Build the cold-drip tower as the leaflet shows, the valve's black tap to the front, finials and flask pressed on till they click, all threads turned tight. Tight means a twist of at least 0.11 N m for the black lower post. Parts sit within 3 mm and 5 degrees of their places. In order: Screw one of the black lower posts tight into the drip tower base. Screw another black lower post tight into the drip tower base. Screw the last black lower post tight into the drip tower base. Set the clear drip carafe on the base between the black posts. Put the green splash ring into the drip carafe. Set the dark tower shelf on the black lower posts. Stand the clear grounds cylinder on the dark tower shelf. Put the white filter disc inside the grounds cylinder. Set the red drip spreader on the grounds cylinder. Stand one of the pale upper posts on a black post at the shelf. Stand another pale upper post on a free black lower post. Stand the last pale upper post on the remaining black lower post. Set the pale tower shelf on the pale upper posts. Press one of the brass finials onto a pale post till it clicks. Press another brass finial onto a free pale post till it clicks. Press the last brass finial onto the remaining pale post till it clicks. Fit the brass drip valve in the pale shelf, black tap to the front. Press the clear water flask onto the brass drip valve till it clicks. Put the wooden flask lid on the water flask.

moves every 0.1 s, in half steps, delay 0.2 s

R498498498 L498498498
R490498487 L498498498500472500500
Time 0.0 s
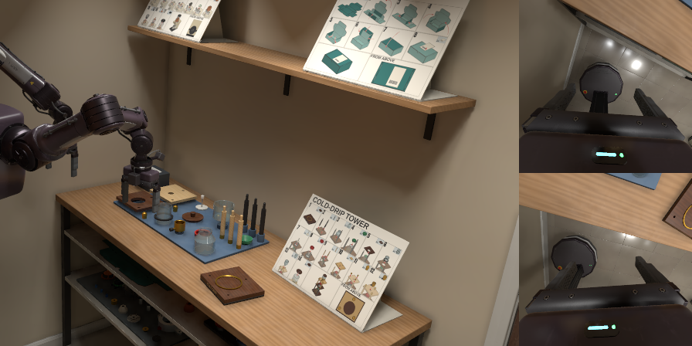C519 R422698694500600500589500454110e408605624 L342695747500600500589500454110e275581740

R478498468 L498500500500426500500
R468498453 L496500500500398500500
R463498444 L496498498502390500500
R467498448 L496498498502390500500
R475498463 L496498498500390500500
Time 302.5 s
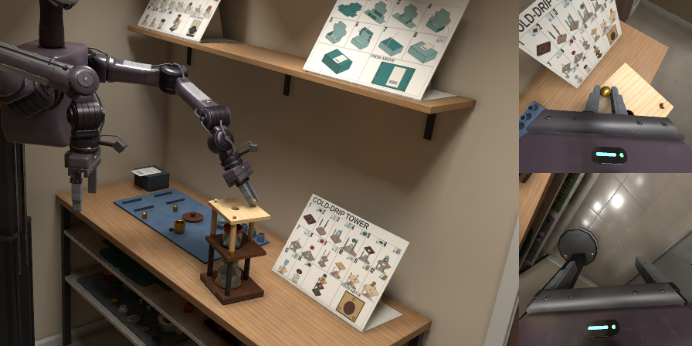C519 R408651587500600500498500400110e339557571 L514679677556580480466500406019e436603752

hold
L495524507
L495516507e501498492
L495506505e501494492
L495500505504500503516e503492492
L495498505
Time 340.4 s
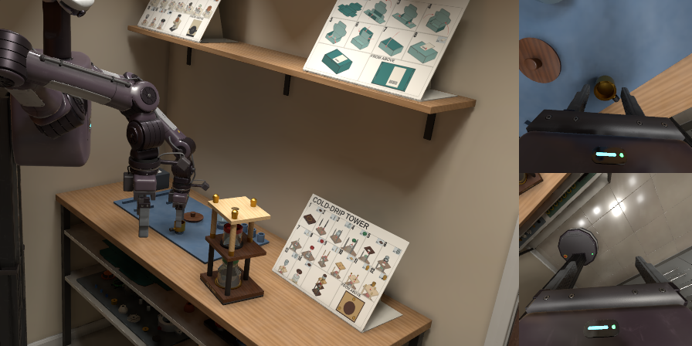C519 R448651561500600500522500403110e385556528 L448742759500600500499500400058e396618765

hold
hold
L498498498500500500460
L498498498500500500460
L498498500500500500460
hold
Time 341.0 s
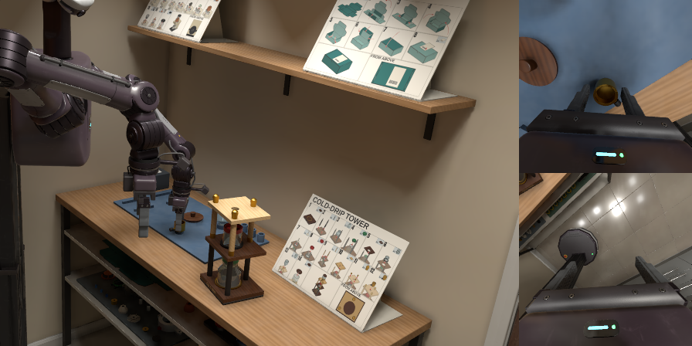C519 R448651561500600500522500403110e385556528 L448744759500600500499500400058e397619765

hold
L498500498500500500460
L498500500500500500490
L498500498500500500490
L498500498500500500490
hold
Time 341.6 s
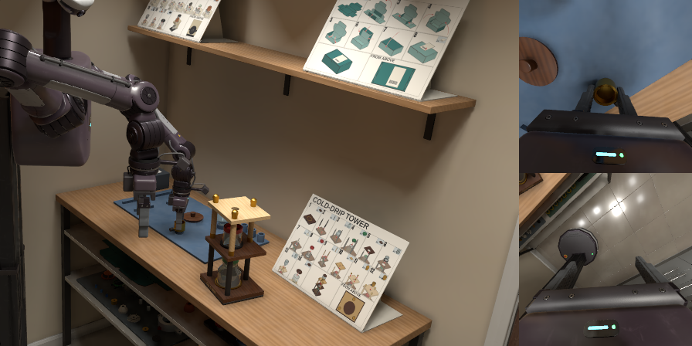C519 R448651561500600500522500403110e385556528 L448744759500600500499500400041e397619765

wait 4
L498474498
L500444496
L507418487
L513404474500502500500
L523402457500504500500
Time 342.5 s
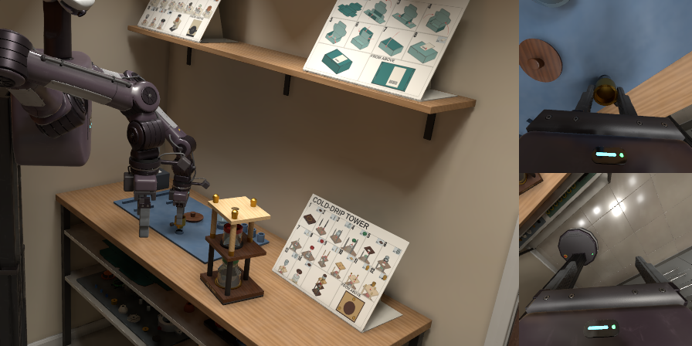C519 R448651561500600500522500403110e385556528 L449733758500600500499500400041e393614768

L531410444500504500500e516466500
L536420435500504500500e531470492
L540424431500506502500
L541428427500506500500
L541432425500506500500
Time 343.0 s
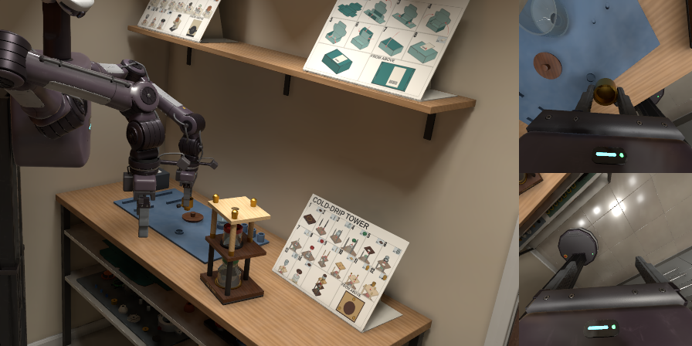C519 R448651561500600500522500403110e384557528 L458710742500600500494500400041e397605768

L541436423500506500500
L541436423500506500500e562476462
L543436422500506500500e561456456
L543438422500506500500e562440450
L543438422500506500500e561428438
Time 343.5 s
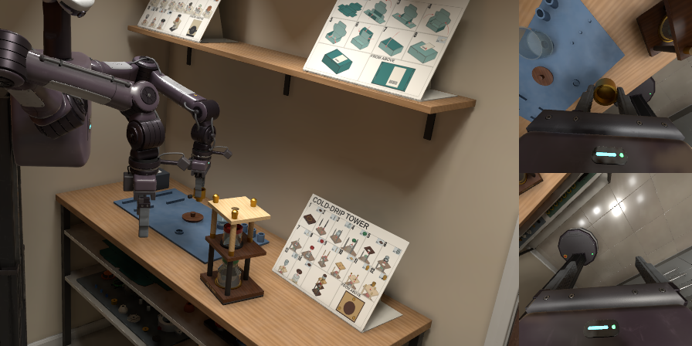C519 R448651561500600500522500403110e384557528 L470692721500600500489500401041e412598759

L543436422500506500500e556428431
L541434425500504500500e548446432
L541436425498504500500e542454430
L543440422498506498500e541460423
L543442422500508498500e536458415
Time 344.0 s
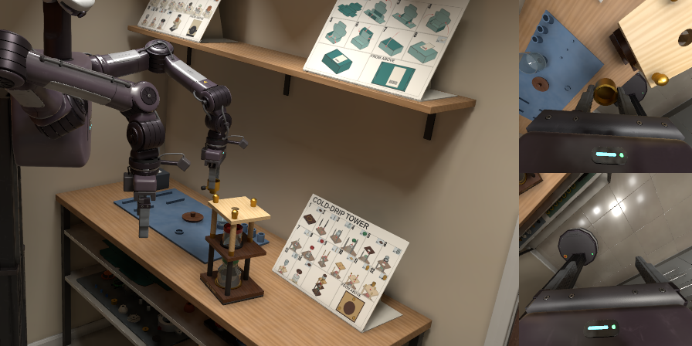C519 R448651560500600500522500403110e384557528 L482675699500600500484500401041e425581741

L545446420500506500500e533462405
L545454420500506500500e532480401
L541476425500506498500e529500408
L535502435500504498500e526516416
L525528457500504498500
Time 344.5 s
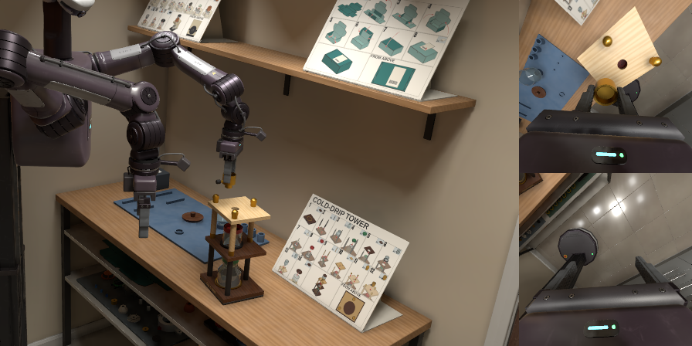C519 R448651560500600500523500403110e384557528 L494663679500600500478500402041e432573722

L515546474
L505546491
L498534500
L496516500
hold
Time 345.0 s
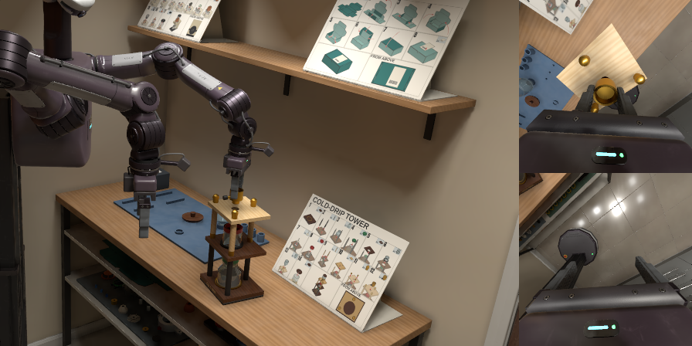C519 R448651561500600500523500403110e384557528 L499673670501600500476500403041e437581708

hold
hold
hold
L497498504
L497498506
L495498507
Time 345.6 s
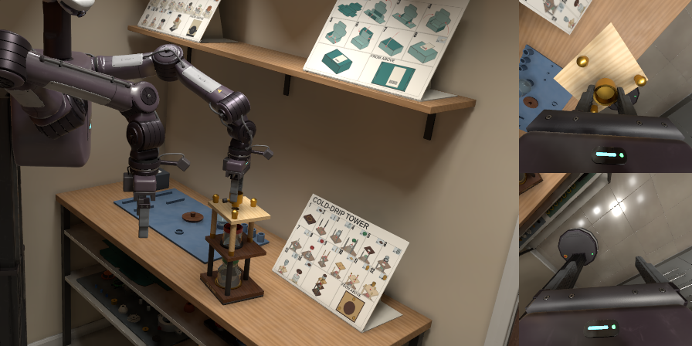C519 R448651560500600500522500403110e384556528 L499673669501600500476500403041e437581708

L493498505
hold
L496498502500500502500
hold
hold
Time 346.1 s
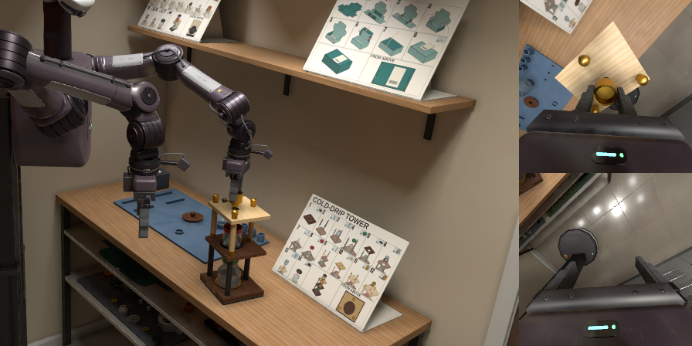C519 R448651560500600500523500403110e384556528 L499673670500600500476500403041e437581708

L498500500
L498504500
L496506502
L496508502
L496508502
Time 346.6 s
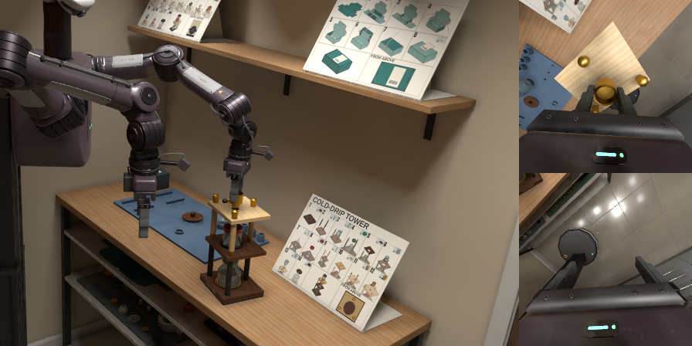C519 R448651560500600500522500403110e384556528 L499674670500600500476500403041e438582707

L496508502
L496508502
L496508502
L496508502
L496508502
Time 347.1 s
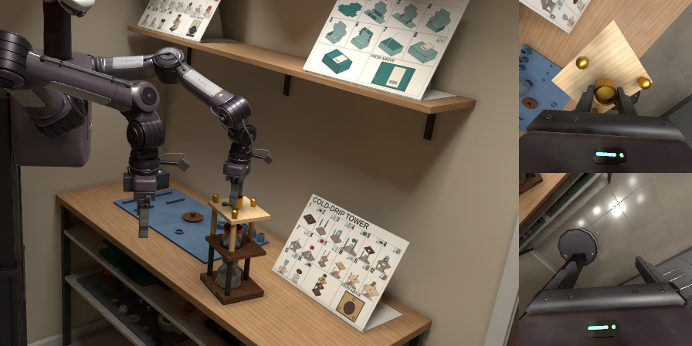C519 R448651560500600500522500403110e384556528 L499677670500600500476500403041e438584707

L496508502
L496508502
hold
L496498502
hold
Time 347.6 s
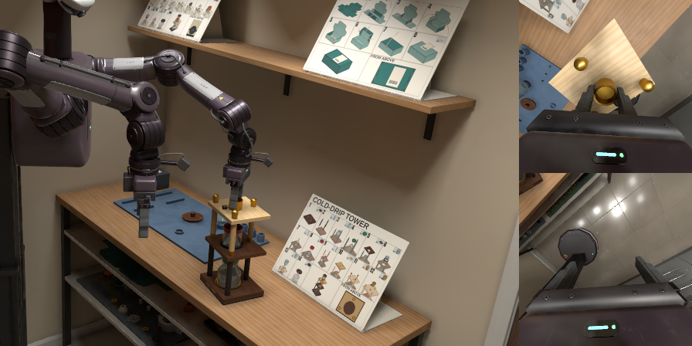C519 R448651560500600500522500403110e384556528 L499679670500600500476500403041e438585707

hold
hold
hold
hold
L496498502500500500513
hold
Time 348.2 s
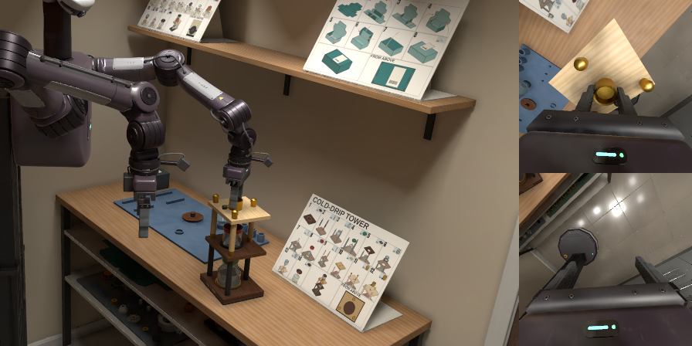C519 R448651560500600500522500403110e384557528 L499679670500600500476500403041e438585707

hold
hold
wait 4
L494500499
hold
hold
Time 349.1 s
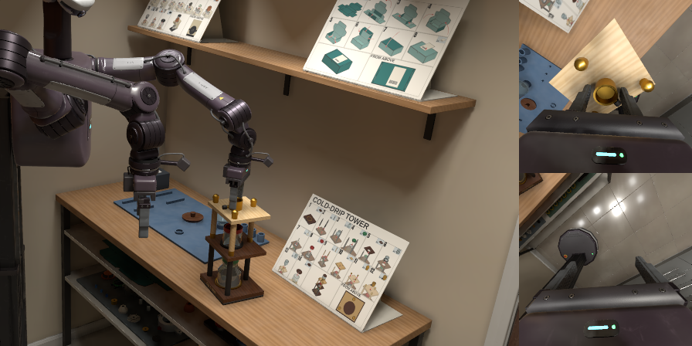C519 R448651560500600500522500403110e384556528 L499679670500600500476500403054e438585707

hold
L496474502
L497450504500500498540
L495436513500498498540
L493438523500494496540
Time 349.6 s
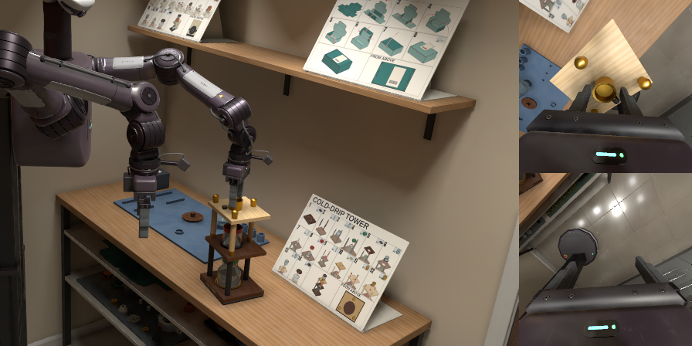C519 R448651560500600500522500403110e384556528 L499674670500600500476500403054e438582708

L491456545497490492540
L490480570497486490535
L489504590496482486500e472492586
L490520598498480484500
L490532598498480484500
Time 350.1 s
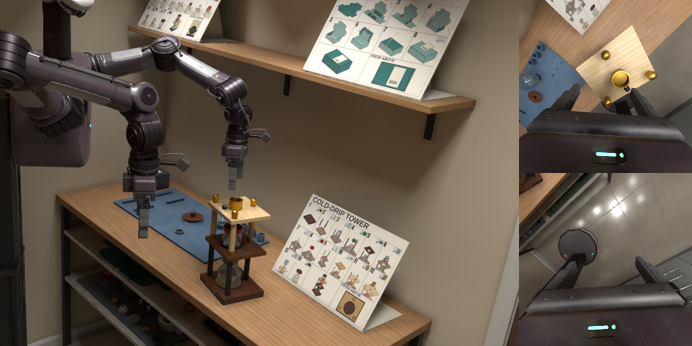C519 R448651560500600500523500403110e384556528 L498666684508600499487500401100e432576726

L489540594498480484500
L489542594500480486500
L489542594502480486500e461520559
L489544594502480484500e460524555
L489544596500480484500e460526551
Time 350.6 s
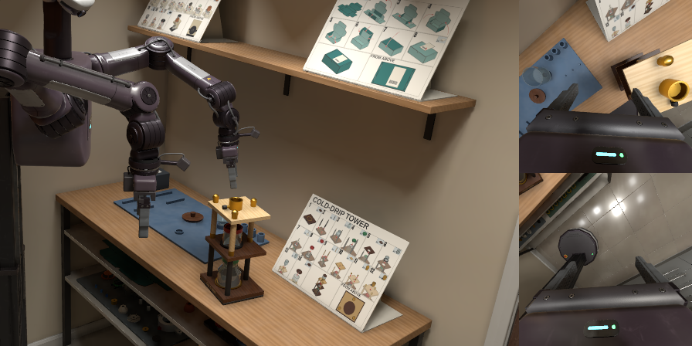C519 R448651561500600500522500403110e384556528 L496675708521598501504500400100e424581744

L488544598502480486500e459524545
L487544596502480486500e459538543
L489544596504480483500e459546541
L490544598504480485500
L489542596504480485500
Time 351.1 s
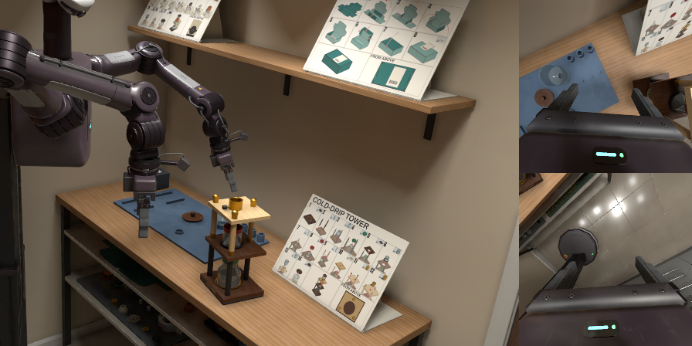C519 R448651561500600500522500403110e384557528 L494689737535593509525500403100e409591761

L489544594504480485500
L489546594506480485500
L489548592506480485500
L489552590507482487500
L488556586507484487500
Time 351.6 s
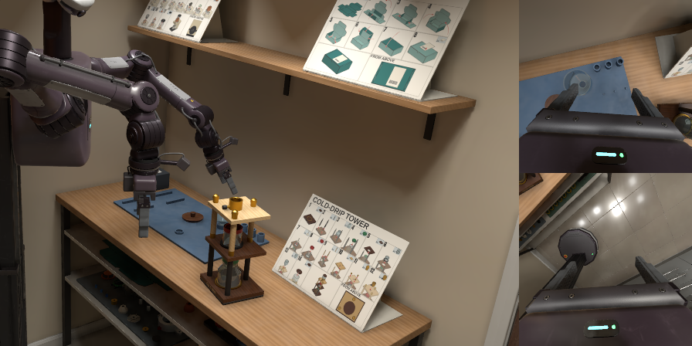C519 R448651561500600500522500403110e384556528 L492702763545587521543500410100e400599767

L490556568507486489500
L492554549505490493500
L495542529502494496500
L497530512
L498514502502498498500
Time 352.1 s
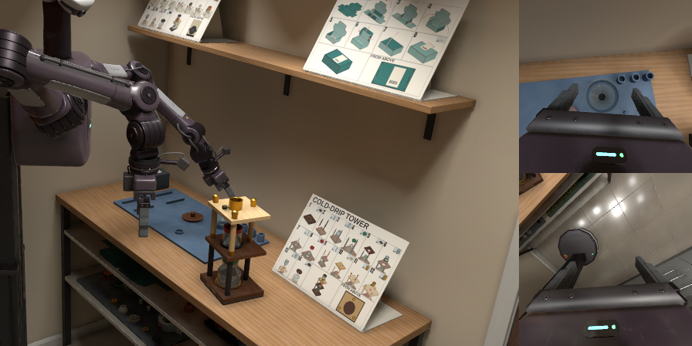C519 R448651561500600500522500403110e384556528 L490716780548582530553500415100e399607766

hold
L498498498500500500500
hold
hold
hold
hold
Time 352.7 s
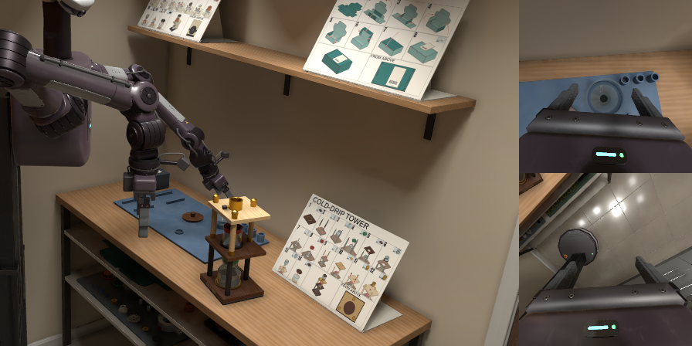C519 R448651561500600500522500403110e384556528 L490719781549582531554500416100e400610765

L500496498
L500496496
hold
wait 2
L498518500
L498540502
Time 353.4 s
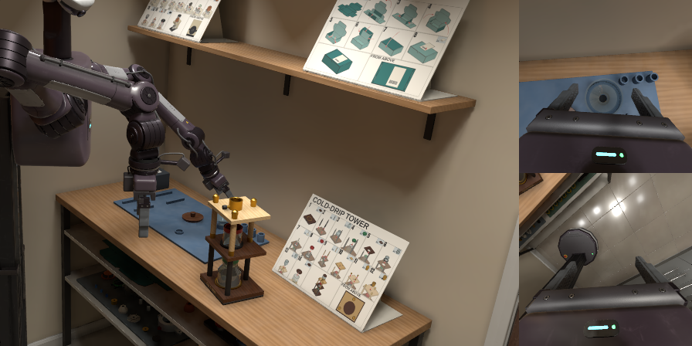C519 R448651561500600500522500403110e384556528 L491719780549582531554500416100e400610765

L498558500
L500562500e529542470
L498552498
L498536498
L498516500
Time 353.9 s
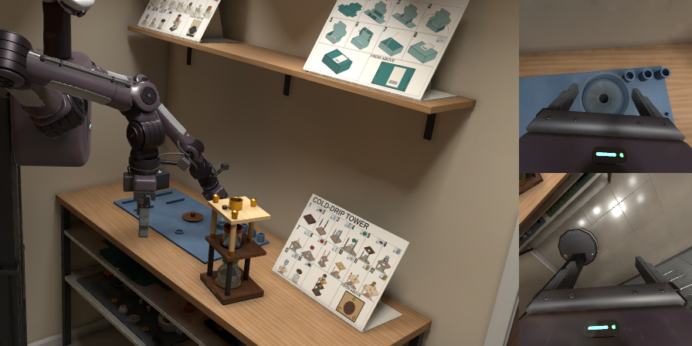C519 R448651561500600500522500403110e384557528 L491733781548582531554500416100e406619760

L496502500
hold
L498498500500500500460
L498498500500500500460
L498500500500500500460
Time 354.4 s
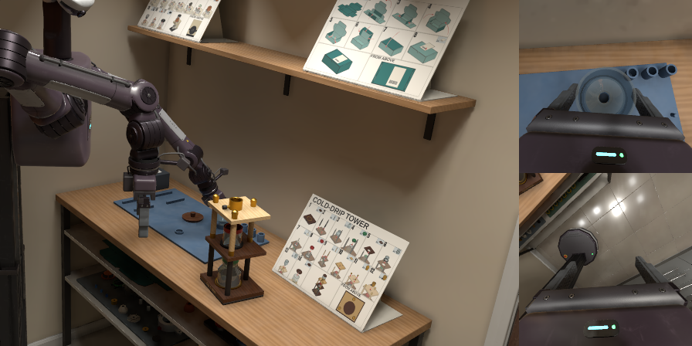C519 R448651561500600500522500403110e384557528 L491736781549582531554500416100e406621758

hold
hold
L498498498500500500460
L498498498500500500490
L498498498500500500490
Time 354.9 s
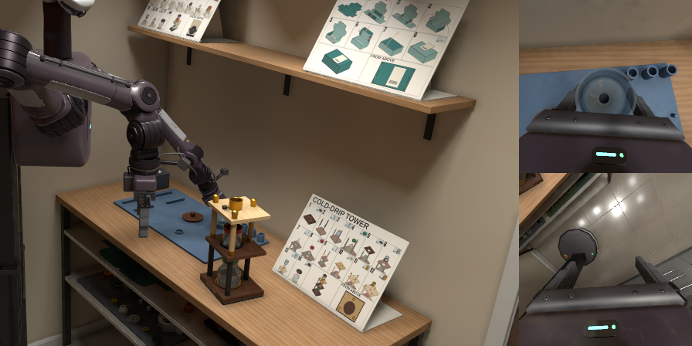C519 R448651561500600500522500403110e384557528 L491736781548582531554500416081e406622758

L498498500500500500490
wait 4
L498472498
L498442496
L500416484500504500500e483442528
L500404466500508500500
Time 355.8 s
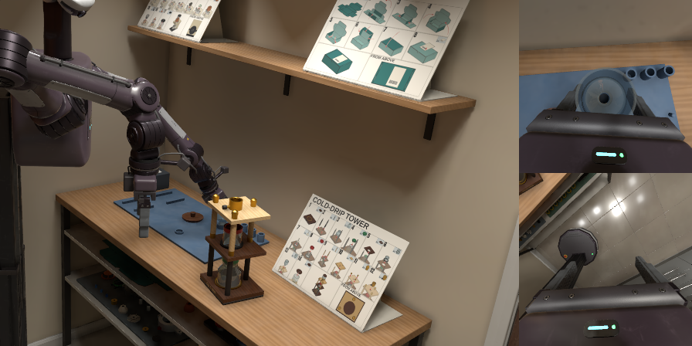C519 R448651561500600500522500403110e384557528 L491730780548582531554500416081e404617761

L504404447500512500500
L508412431500514500500
L511420420500516500500e493460509
L510426414500516500500e502464502
L509432410500518500500e504472502
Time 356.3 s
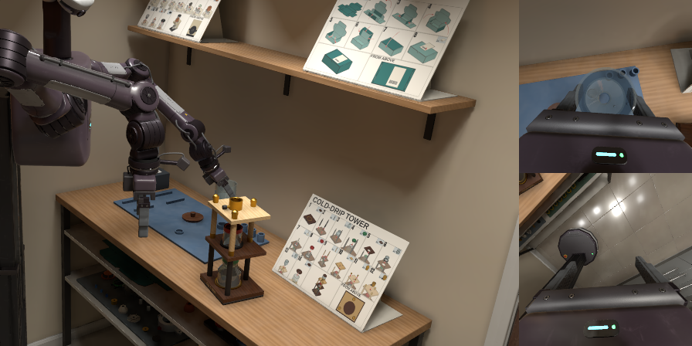C519 R448651561500600500523500403110e385557528 L492706765552582525544500410081e398603768

L509436408500518500500e512476497
L509438406500518500500e517480494
L511438406500520500500e523478489
L511440406500520500500e528476484
L509440404500520500500e532476482
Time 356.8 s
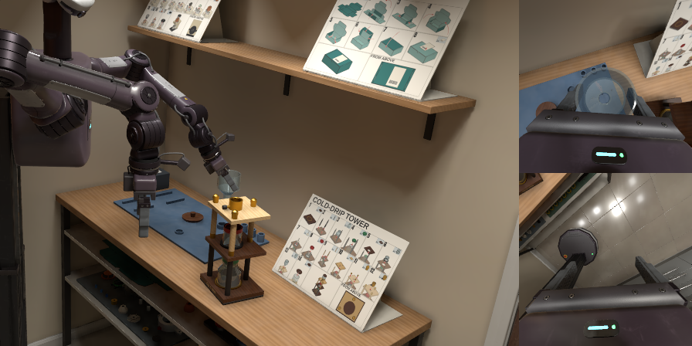C519 R448651561500600500522500403110e384557528 L495690742555582517530500404081e399597767

L509440404500518500500e534476478
L509440406500518500500e533478476
L509440406500520500500e537474471
L509440406500520500500e538470467
L507440405500520500500
